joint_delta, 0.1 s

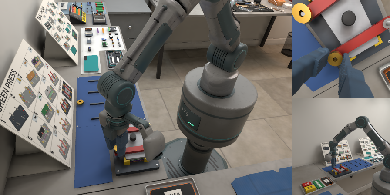R joints -13 35 98 3 47 -13, 580 136 61, -2 4 -100, -40 91 4, 25. Torso joints 106. Base. Camera 754 540 657, -41 -65 -64, -87 49 6

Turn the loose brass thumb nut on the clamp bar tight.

R502500498498486789492 B500500500
